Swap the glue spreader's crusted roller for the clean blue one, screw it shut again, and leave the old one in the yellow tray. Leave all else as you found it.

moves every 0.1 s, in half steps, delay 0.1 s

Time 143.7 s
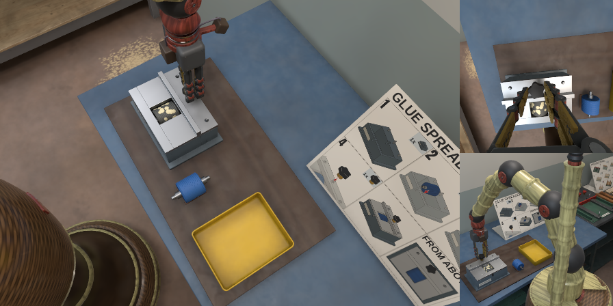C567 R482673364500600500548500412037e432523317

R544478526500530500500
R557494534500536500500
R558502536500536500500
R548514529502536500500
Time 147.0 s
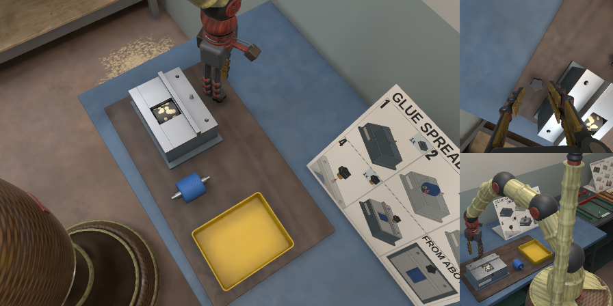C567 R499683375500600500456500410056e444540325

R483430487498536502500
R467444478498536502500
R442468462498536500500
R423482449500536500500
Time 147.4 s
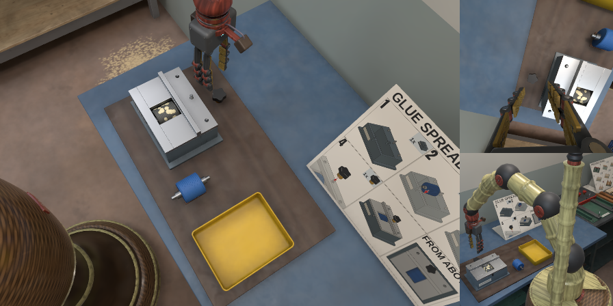C567 R495671372500600500434500425051e439529321

R414494443500534502500
R419498446500532502500
R435506459498524502500
R458512471498516502500
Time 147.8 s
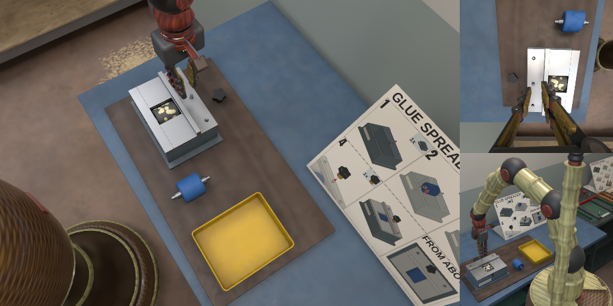C567 R478670362500600501418501442024e430519315

R481514487
R493514493
R500508498500500500500
R499504496
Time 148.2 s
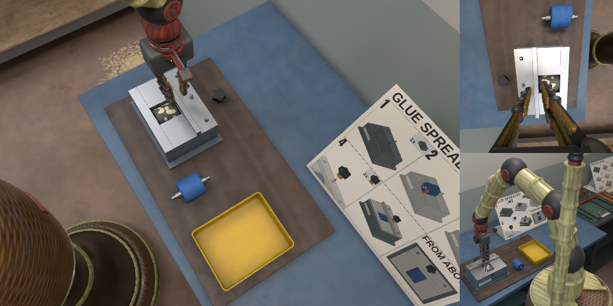C567 R474673360500600500416500446024e429519315

R499500496
hold
hold
R502510498
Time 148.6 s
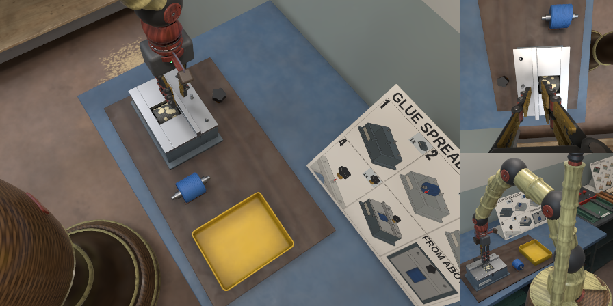C567 R474674359500600500415500447024e429520315

R502524498
R500532498
R500524498
R499512496
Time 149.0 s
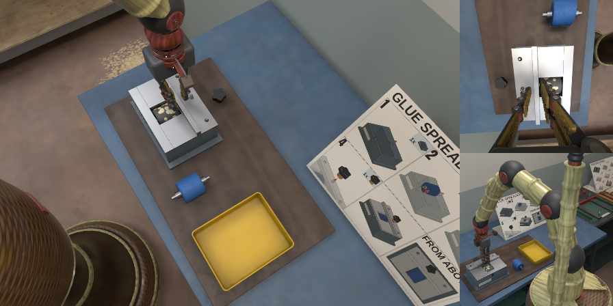C567 R475679360500600500416500447024e431523317

R499502496
hold
R500496498500500500476
hold
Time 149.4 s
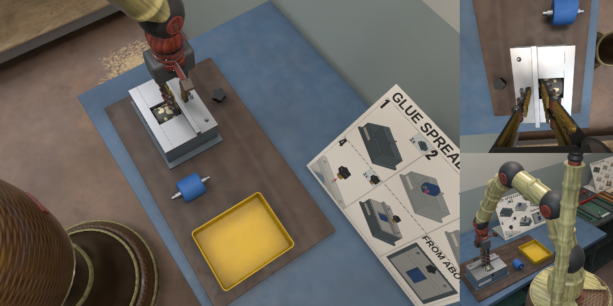C567 R475680359500600500415500447024e431524317

hold
hold
hold
hold
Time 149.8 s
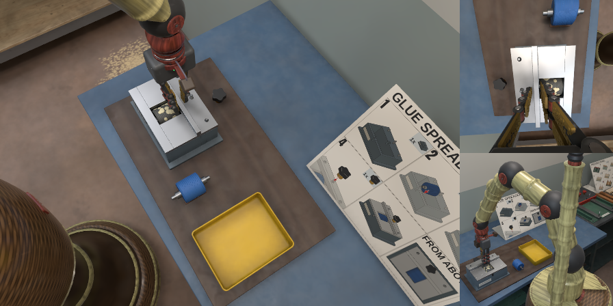C567 R475680359500600500416500447017e431524317

hold
hold
hold
hold
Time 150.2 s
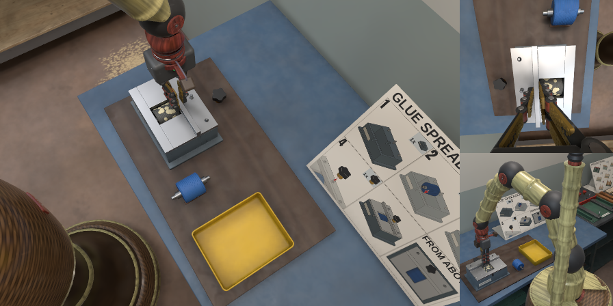C567 R475680359500600500415500447012e431524317

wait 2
R498476498
R499456496
R509438492500508500500
R517434484500518500500
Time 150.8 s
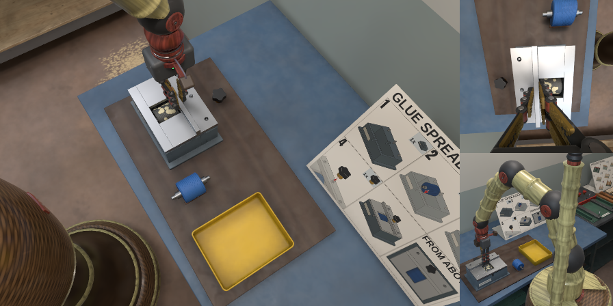C567 R475677359500600500416500446012e430522316

R535452471500534500500
R550476464500544500500
R555494457500552502500
R559494458500552500500
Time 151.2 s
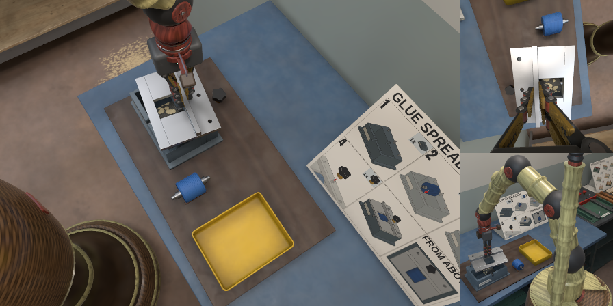C567 R479669356500600500408500462012e431517311

R557492457500552500500
R553490457500552500500
R553490457500552500500
R553490457500552500500
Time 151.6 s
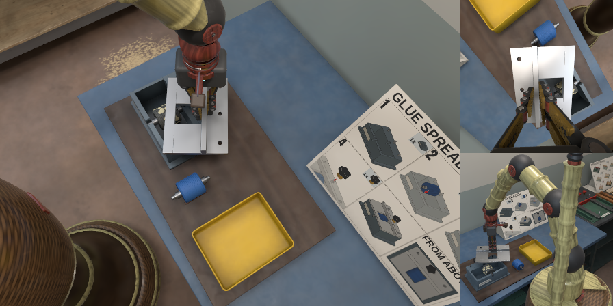C567 R493669346500600500400500504012e437519306

R553494457500552500500
R553494459500552498500
R553492459498552500500
R553490459500552500500
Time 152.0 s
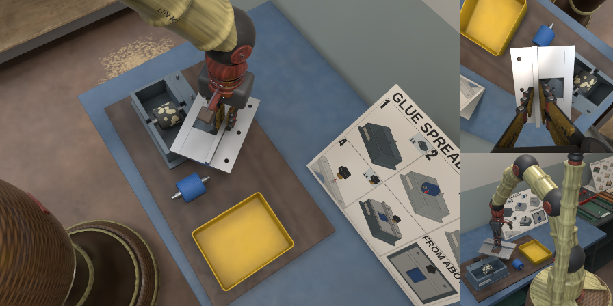C567 R503669338500600500407500536012e443521302

R553492459500552500500
R551498460500552500500
R548520462500548500500
R543546467502542498500
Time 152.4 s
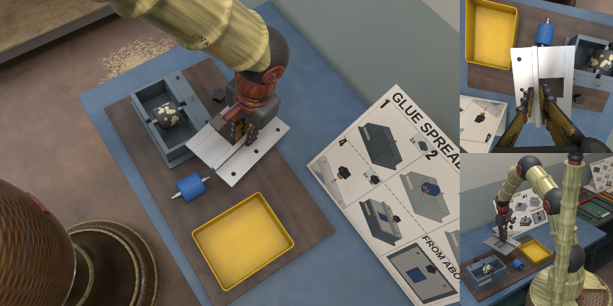C567 R516670329499600500431500572012e449524298

R525578479500526498500
R507594493
R496588501
R494566501
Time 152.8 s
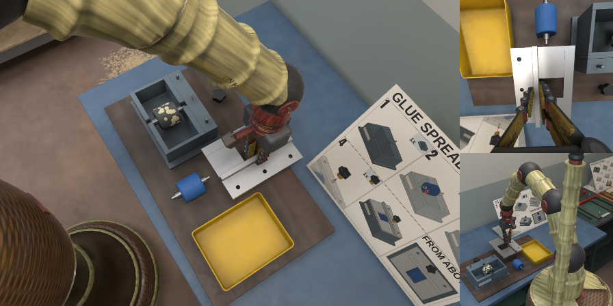C567 R522685324500600499447500585012e458536298

R494538501
R494520499
R498506500
R498502500
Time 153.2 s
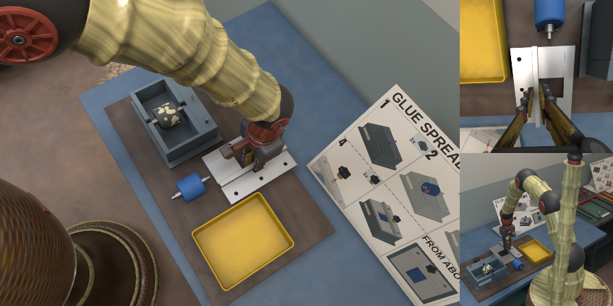C567 R522697324500600499447501585012e461544299

hold
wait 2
R496498501500500500514
hold
hold
